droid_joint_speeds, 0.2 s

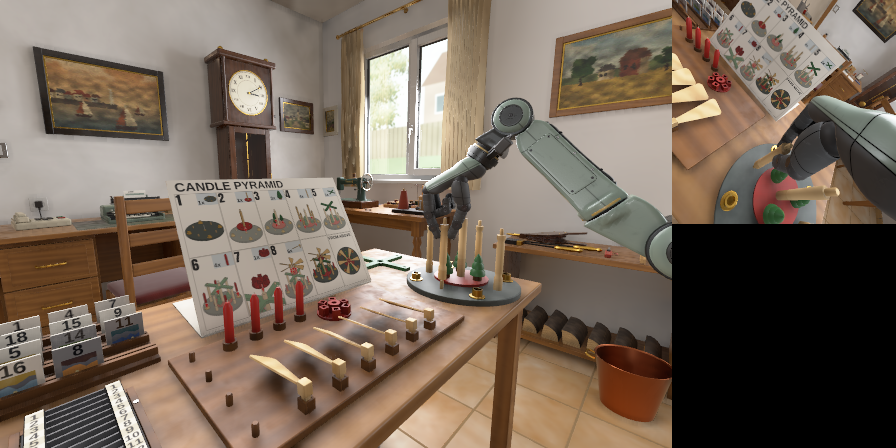R joints -29 5 132 7 -101 -7, 452 258 147, -2 0 -100, 77 64 -1, 3, tips 19 39 148, 22 68 150, 8 54 76, -14 52 67. Torso joints 600. Camera -105 724 273, 92 -35 -16, -35 -94 -1

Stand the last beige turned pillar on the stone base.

[0.02, -0.04, -0.04, 0.04, 0.08, 0.00, 1.00, 0.000, 0.000, 0.000, 0.000, 0.000, 0.000, 0.000, 0.000, 0.000, 0.000, 0.000, 0.000, 0.000]
